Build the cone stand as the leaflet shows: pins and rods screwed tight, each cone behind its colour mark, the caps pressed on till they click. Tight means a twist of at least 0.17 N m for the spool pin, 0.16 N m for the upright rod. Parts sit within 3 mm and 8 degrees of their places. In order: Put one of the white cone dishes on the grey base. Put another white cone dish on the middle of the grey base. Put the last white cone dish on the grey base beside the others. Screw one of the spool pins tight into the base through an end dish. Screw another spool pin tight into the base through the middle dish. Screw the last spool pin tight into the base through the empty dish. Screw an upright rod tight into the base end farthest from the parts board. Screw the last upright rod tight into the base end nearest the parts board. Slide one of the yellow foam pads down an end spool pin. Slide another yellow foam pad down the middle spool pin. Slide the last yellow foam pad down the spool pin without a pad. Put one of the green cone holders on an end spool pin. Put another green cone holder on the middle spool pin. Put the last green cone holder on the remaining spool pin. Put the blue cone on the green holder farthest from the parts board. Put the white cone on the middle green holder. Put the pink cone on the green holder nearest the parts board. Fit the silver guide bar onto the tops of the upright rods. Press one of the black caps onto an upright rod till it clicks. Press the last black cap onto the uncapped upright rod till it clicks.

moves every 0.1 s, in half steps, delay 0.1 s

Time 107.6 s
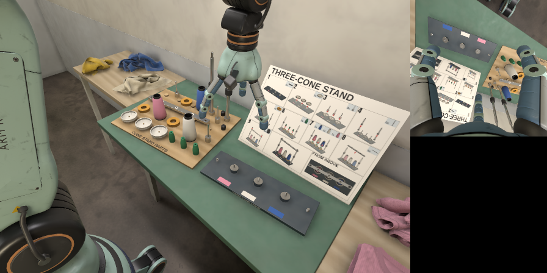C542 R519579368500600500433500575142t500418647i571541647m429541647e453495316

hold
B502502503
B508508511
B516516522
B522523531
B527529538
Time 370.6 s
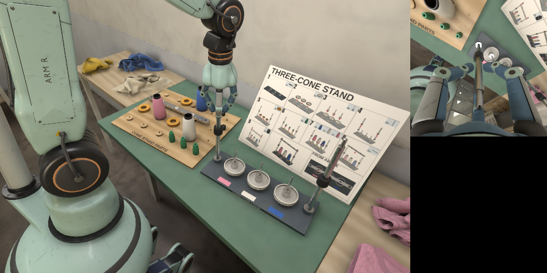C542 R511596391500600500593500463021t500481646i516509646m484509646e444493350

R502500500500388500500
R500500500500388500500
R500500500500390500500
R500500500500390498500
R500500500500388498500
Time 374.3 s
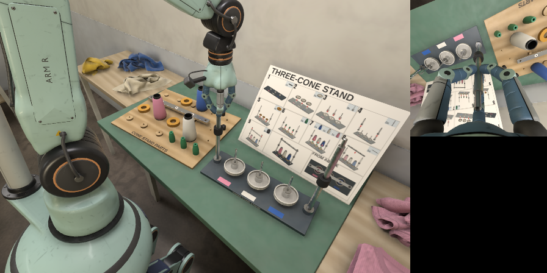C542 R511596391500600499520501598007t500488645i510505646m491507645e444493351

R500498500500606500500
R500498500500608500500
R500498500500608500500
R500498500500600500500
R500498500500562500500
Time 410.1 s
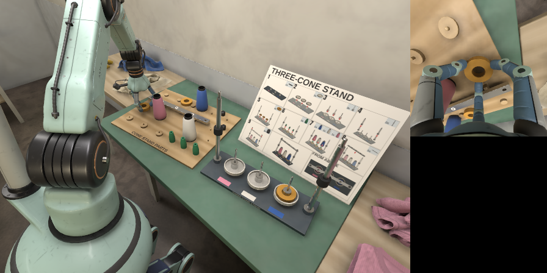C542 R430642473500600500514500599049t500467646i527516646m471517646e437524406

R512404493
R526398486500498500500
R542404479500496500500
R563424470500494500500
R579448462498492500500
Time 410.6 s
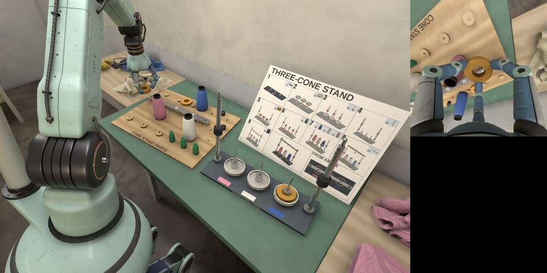C542 R439617468500600501511499599049t500467646i527516646m471517646e441511392

R591474454498490500500
R596494453500490500500
R598504454500492500500
R598508454499492498500
R598508452499490498500
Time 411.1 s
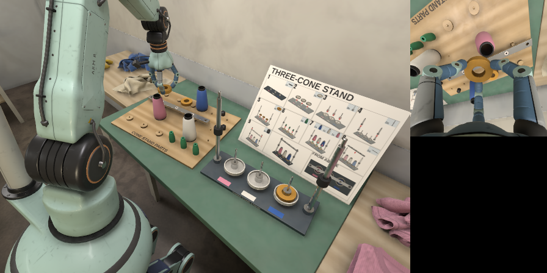C542 R465615456500600501503499600049t500467646i527516646m471517646e449506383

R598510452498490500500
R598508454500490500500
R598508454500492498500
R598508452499492498500t500510497m513491495
R598508452499490498500
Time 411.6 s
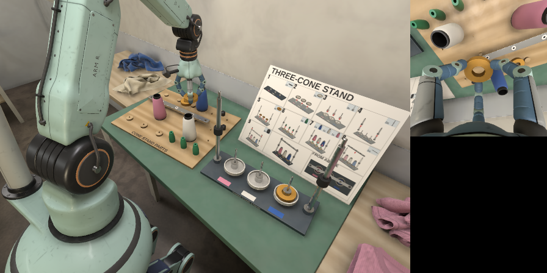C542 R492617442499600500494500600049t500467646i527516646m471516646e458506378

R598508454500490498500
R598510454500492498500
R598510454499492498500
R596508453499490498500
R595506447499490498500
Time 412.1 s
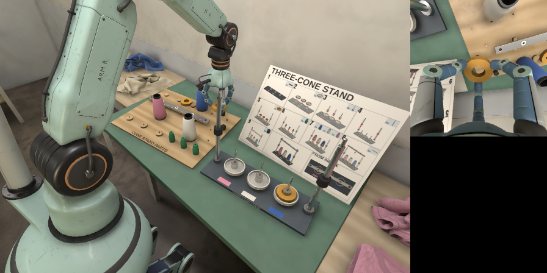C542 R519620429500600500485500599049t500467646i527516646m471516646e468509377

R591506440500490498500
R579504429500490500500i489493496
R565502417500490500500
R545496406499490498500
R529494398499490498500
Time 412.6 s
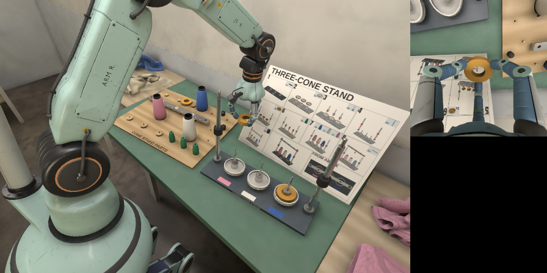C542 R537620411499600501476499597049t500467646i527516646m471516646e475511372

R515492395499490498500
R507492395498490500500
R505492394500492500500
R506494392500492500500
R502500398498492500500
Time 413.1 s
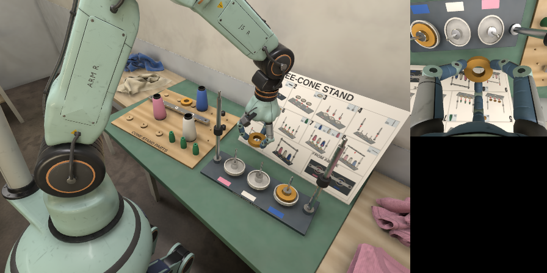C542 R541618382500600501468499595049t500467646i527516646m471516646e473505361

R502510406498492500500
R503538439498494500500
R502566474
R501572494
R500560500
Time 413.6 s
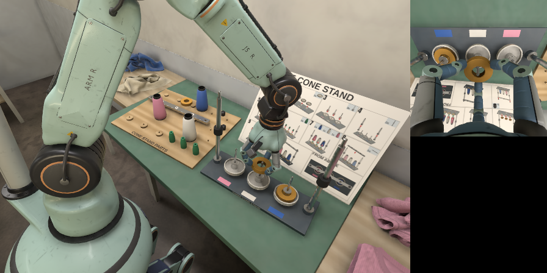C542 R541628365500600501463499593049t500467646i527516646m471516646e476505356

R500532500
R500510500
hold
hold
R500502500
R500506500498500500500
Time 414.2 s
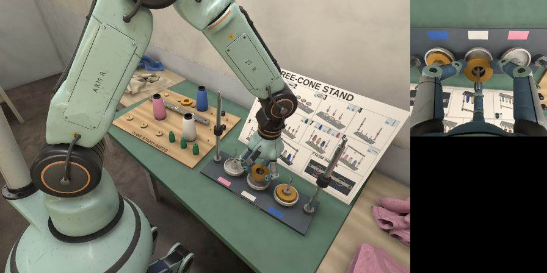C542 R541634365500600500463500593049t500467646i527516646m471516646e481508357

R502510500
R501510502
R500510502
R500510500
R500512500
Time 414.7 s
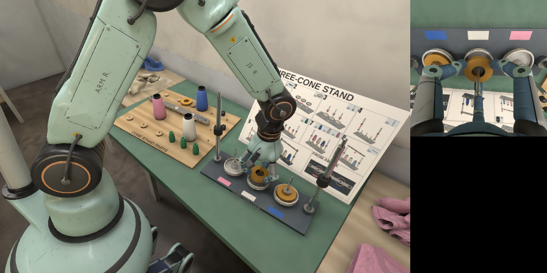C542 R541637365500600500463500593049t500467646i527516646m471516646e483509358

R500512500
R500510500
R500510500
R500510500
R500510500
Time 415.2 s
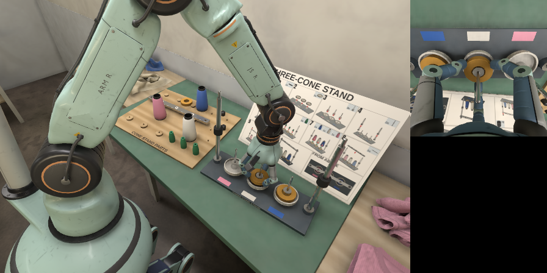C542 R541640365500600500463500593049t500467646i527516646m471516646e484511358

R500510500
R500510500
R500510500
R500500500
hold
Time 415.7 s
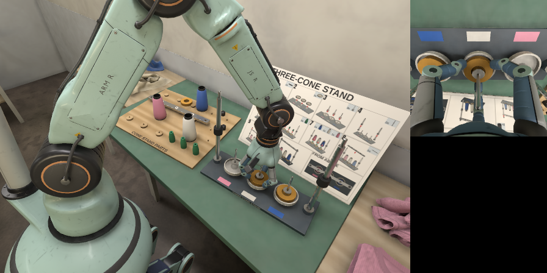C542 R541641365500600500463500593049t500467646i528516646m471516646e485511359

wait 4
Rt500507498i493495498m508494497
R500500500t500502500i498499500m502499500
Rt500498500i501501500m499501500
Rt500497500i503502500m497502500
Rt500494500i506504500m495503500
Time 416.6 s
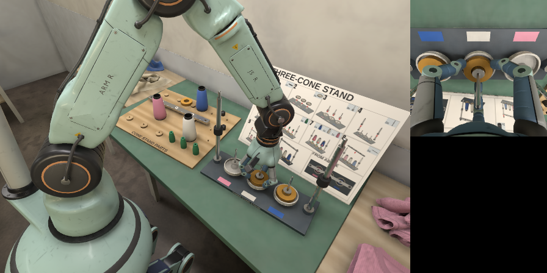C542 R541641365500600500463500593052t500465647i528516646m470517646e485511359

Rt500493500i508505500m493504500
Rt500495500i509505501m495503501
Ri504502501
hold
R500498500
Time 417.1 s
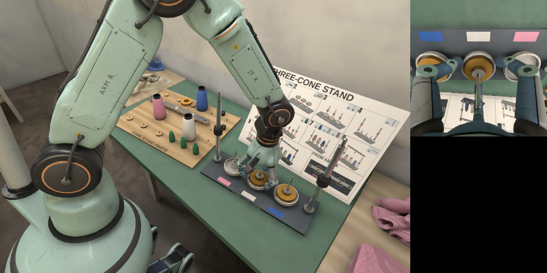C542 R541641365500600500463500593069t500458646i537521647m463521647e485511359

R500490500
R500470500i499500500
R501446506
R502424525500504500500
R507416549500510500500
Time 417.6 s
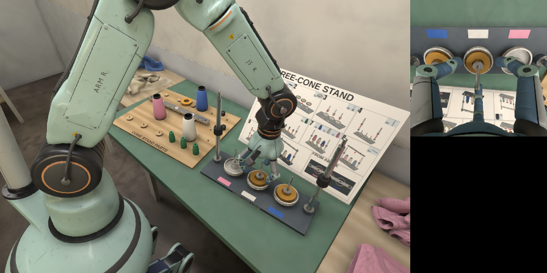C542 R542630368501600500464500593068t500458646i536521647m463521647e479507358

R511426573500514500500
R513442590500516502500
R510458601500518502500
R504470604502520500500
R491474607502522500500
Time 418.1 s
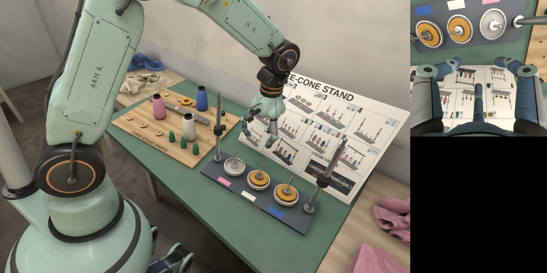C542 R544615392500600499479501598068t500458646i536521647m463521647e475507364

R474480605502522500500
R463484602502522500500
R453486600502524500500
R446490594502522500500
R440490593502522500500
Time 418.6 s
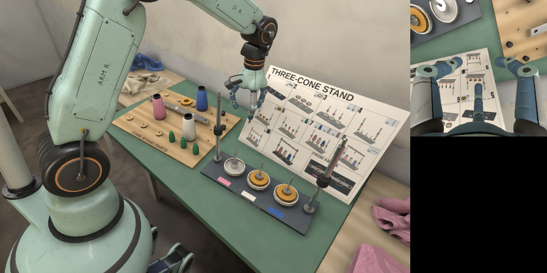C542 R536611417500600499499501600068t500458646i536521647m463521647e473508371

R437492590500522500500
R433494589500522500500
R432496586501520502500
R428496583501520502500
R429496581502520500500
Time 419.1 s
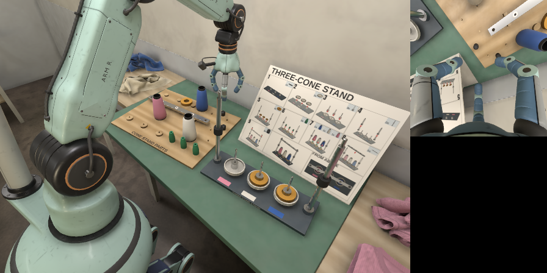C542 R518609441500600499519501598068t500458646i536521647m463521647e467510379

R427496581502520500500
R427498581501520502500
R428502583502520500500
R429510580502520500500
R430518578502520500500
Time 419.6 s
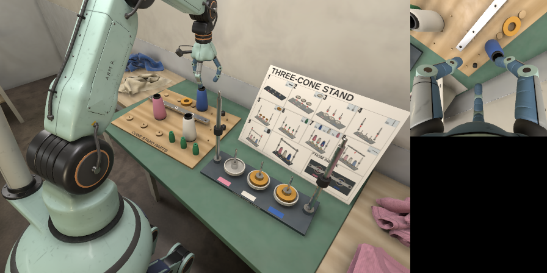C542 R496609466501600499539500592068t500458646i536521647m463521647e461516392

R435530575501520502500
R440544568500516502500
R451560556500514500500
R460574546502512500500
R472584532502508500500
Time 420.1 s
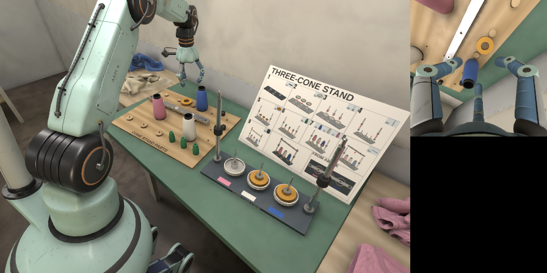C542 R481623483500600499553501585068t500458646i536521647m463521647e458529405

R483584520502504500500
R493572511
R497556503
R500530500
R500512500
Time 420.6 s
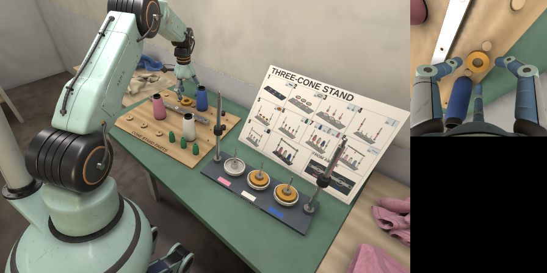C542 R478640486500600499554501584068t500458646i536521647m463521647e458536411

hold
R500502498
hold
hold
R500514498
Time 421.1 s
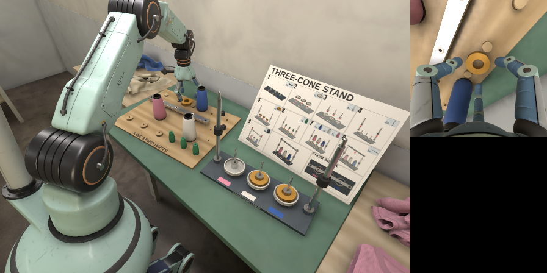C542 R478641486500600500554500584068t500458646i536521647m463521647e458537411

R499530498
R499534498
R499528498
R500516500
hold
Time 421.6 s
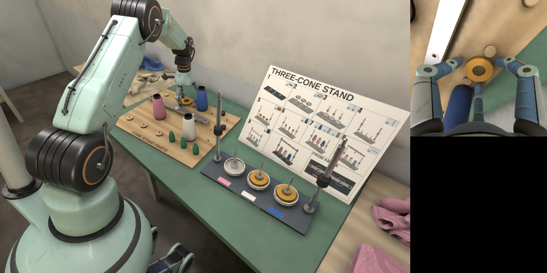C542 R478648485500600500554500584068t500458646i536521647m463521647e458540413

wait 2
Rt500505500i496497500m505498500
hold
Rt500505500i495497500m505497500
Rt500505500i495497500m505497500
Rt500505500i495497500m505497500
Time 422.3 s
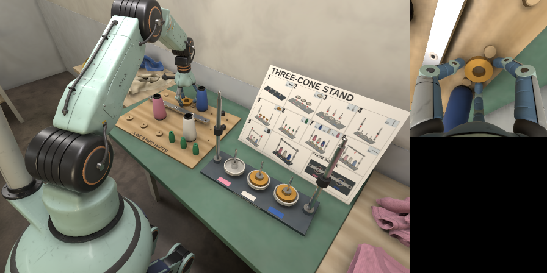C542 R478648485500600500554500584059t500463647i533519647m467519647e458540413

Rt500505500i495497500m505497500
Rt500501500i499499500m501499500
Rt500504499i494496498m506496498
Rt500509497i488493495m512493495
Rt500512496i485492494m515491494
hold
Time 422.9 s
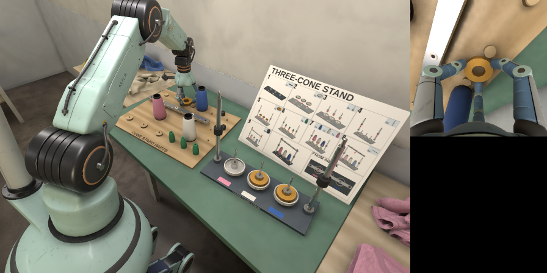C542 R478648485500600500554500584050t500467647i528516646m472516646e458540413

hold
R500476500
R500450498
R500422490500498500500
R501406478500496500500
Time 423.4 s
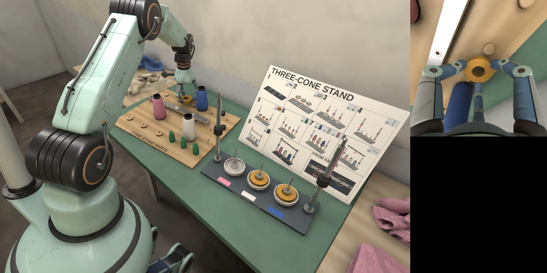C542 R478642485500600500554500584049t500467646i528516646m472516646e458537411

R504404460500494500500
R504412439500490500500
R506430423498486500500
R508446409498484500500
R510464401498482500500
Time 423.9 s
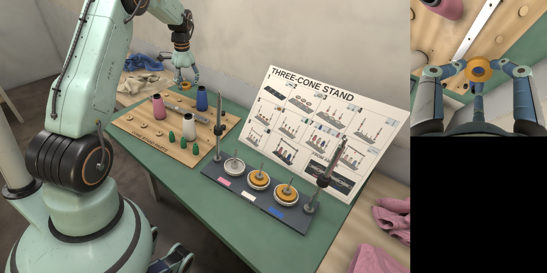C542 R479617470500600501546499589049t500467646i527516646m472517646e455514392

R509478395498480501500
R509492393498480501500
R508500389498482500500i488493496m513490495
R508502389498482500500
R509502393498480500500
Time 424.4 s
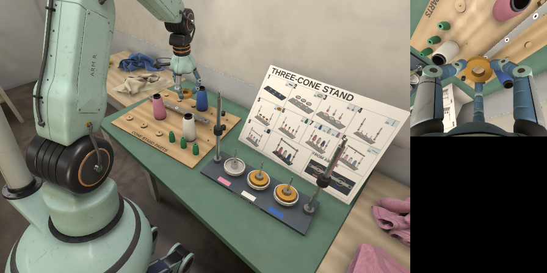C542 R482613441500600501530499595049t500467646i527516646m472517646e452501372

R510504391498480500500
R510504391498480500500
R508504391498480500500
R508504391498482500500
R509504393498482500500
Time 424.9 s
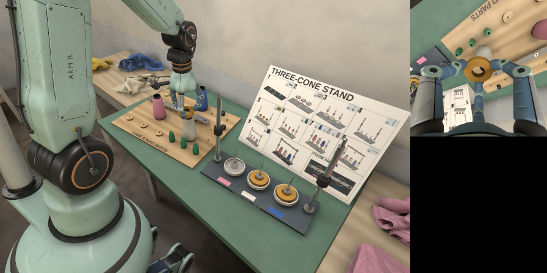C542 R484614411500600501511499599049t500467646i527516646m472516646e445494354

R512504392498480500500
R516504393498480500500
R520504394498480500500
R533502399496480499500
R547502407496480499500
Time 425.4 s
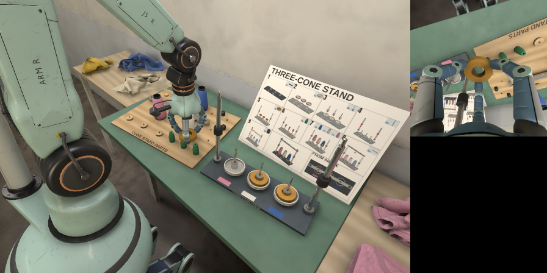C542 R487615385500600501495499600049t500467646i527516646m472516646e437492345

R571502429498478500500
R591504454498478500500
R600504494496478499500
R601508527496478499500
R593514549499480498500
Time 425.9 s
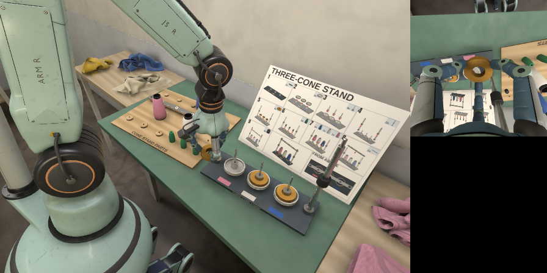C542 R509616370499600500473500596049t500467646i527516646m472516646e450495352

R582524553500484498500
R553550537500490498500m513489495
R523572516
R507572506500498498500
R501560502
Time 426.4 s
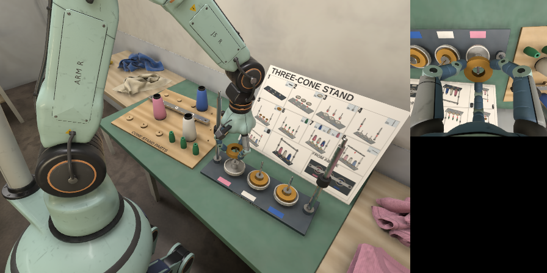C542 R523626379499600499463500593049t500467646i527516646m471516646e466501359

R500534500
hold
hold
R500500500
Ri489493497
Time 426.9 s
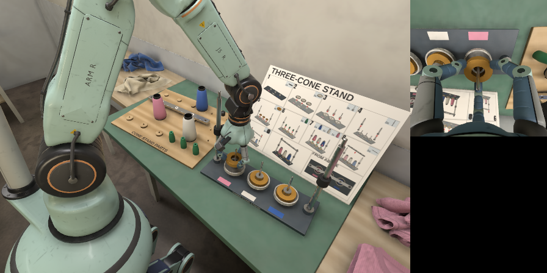C542 R523634379500600500463500593049t500467646i527516646m471516646e471504362

R501506502
R501510502
R500510500
R500510500500500498500
R500510500
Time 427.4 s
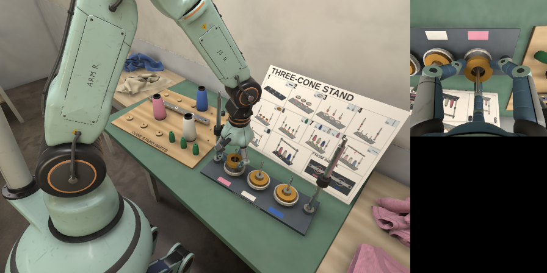C542 R524636379500600500463500593049t500467646i527516646m471516646e472505362

R500510500
R500510500
R500510500
R500510500
R500510500
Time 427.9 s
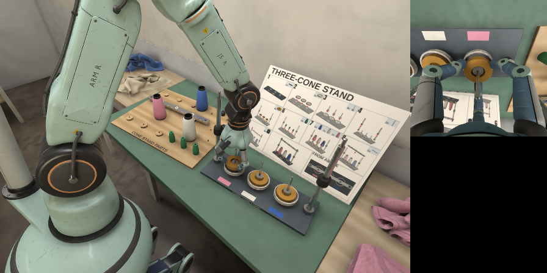C542 R524639379501600500463500593049t500467646i527516646m471516646e474506363

R500510500
R500510500
R500510500
R500510500
R500500500i490493496
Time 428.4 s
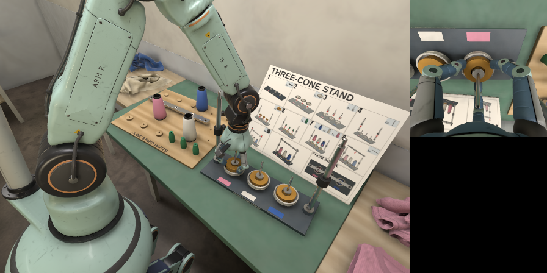C542 R524641379501600500463500593049t500467646i527515646m471516646e475507364

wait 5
Rt500509498i493495498m509493497
Rt500502499i498498499m503498499
R500498500t500499500i501501500m499501500
R500494500t500497500i503502500m497502500
R500476500t500495500i505503500m495503500
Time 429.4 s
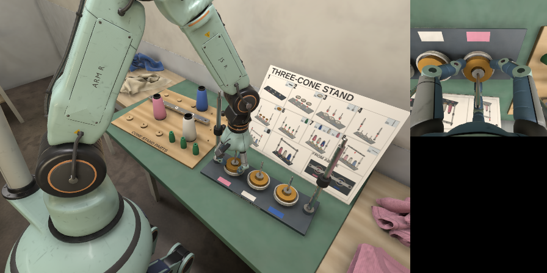C542 R524640379500600500463500593052t500465647i528516646m470517647e475506363

R500454500t500492500i508505500m493504500
R500434500t500495500m495503500
R500424500
R500430500
R500444500m500501500
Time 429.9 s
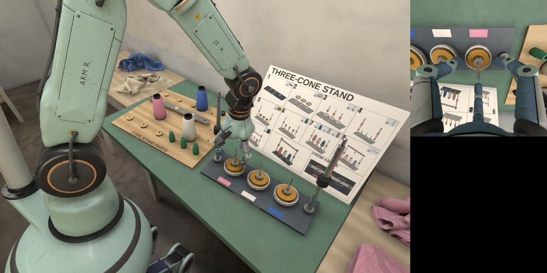C542 R524627380501600500463500593067t500458647i536521646m464520647e466501360

R500470500
R500490500
hold
hold
R498480500t500506500i495497500m505497500
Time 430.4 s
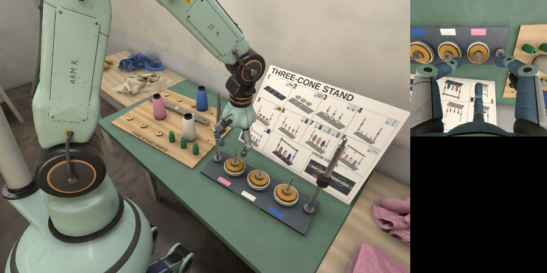C542 R524619380501600500463500593068t500458647i536521646m464521647e462499357

R495462495t500512500i490494500m510494500
R474474473t500512500i490494500m510494500
R448500450t500504500m506496500
R430524440t500504499i495497499m505497499
R423536444t500503500i497498500m503498500
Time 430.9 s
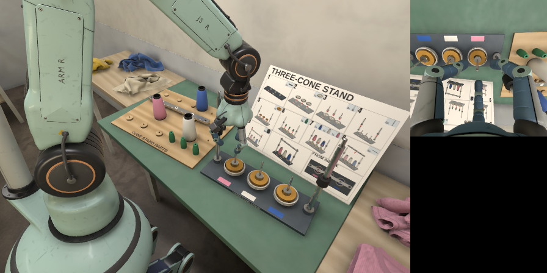C542 R518615374501600500463500593045t500470647i527515646m473515647e454496354

R413538467t500503499i497498499m504498499
R406538496498500501500t500507498i492496497m508495497
R409534529t500501500i499499500m502499500
R420530557t500504499i495497499m505497498
R450524580t500497501i503502502m496502502
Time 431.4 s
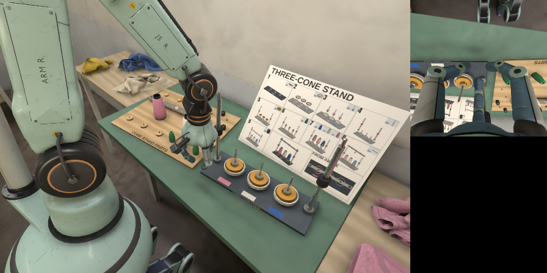C542 R495625369501600499463501593031t500476645i520512644m480511645e444493350

R478522598t500498501
R505520606501500502500
R521518602
R521520581
R515520557
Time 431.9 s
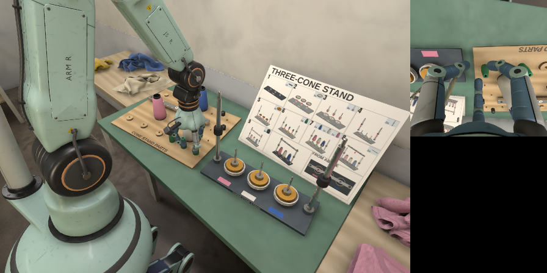C542 R490631394500600498463502593037t500473646i523513646m477513647e452497360

R509514531
R503506511
R502504500
hold
hold
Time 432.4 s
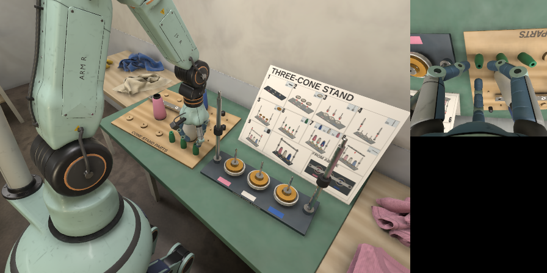C542 R492634401500600499463501593037t500473646i523513646m477513647e457500366

hold
R498524500
R496548499
R498552500
R500542500
